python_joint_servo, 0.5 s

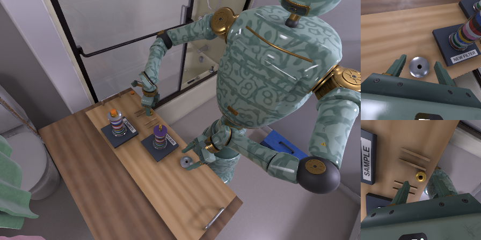R joints 39 55 -50 109 95 -109 -47, 405 -309 892, 0 0 -100, -83 -56 0, 60. L joints 84 21 -123 111 33 -67 -65, 449 18 893, 60 -31 -74, -49 -87 -3, 73. Torso joints 389. Base. Camera 734 177 1597, -46 -38 -80, -74 67 11
right.servo_j([0.678, 0.963, -0.880, 1.894, 1.653, -1.901, -0.815])
right.gripper.move(0.060)
left.servo_j([1.467, 0.363, -2.148, 1.942, 0.582, -1.176, -1.127])
left.gripper.move(0.073)
torso.move(0.389)
base.move(0.000, 0.000, 0.000)

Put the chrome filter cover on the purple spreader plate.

left.servo_j([1.422, 0.356, -2.158, 1.908, 0.533, -1.167, -1.116])
